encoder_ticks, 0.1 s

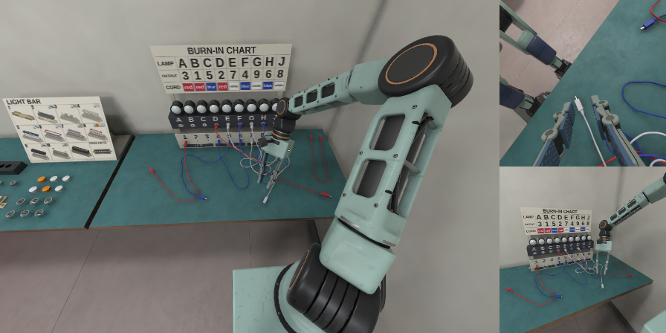R joints 38 49 47 103 -19 63 -123, 422 40 109, -37 27 -89, 66 75 -5, 30. Torso joints 356. Camera -4 130 708, 64 -4 -77, -6 -100 0
2483,2606,2580,3219,1837,2770,652,30,356

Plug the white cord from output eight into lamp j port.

2500,2651,2580,3217,1809,2778,573,30,356
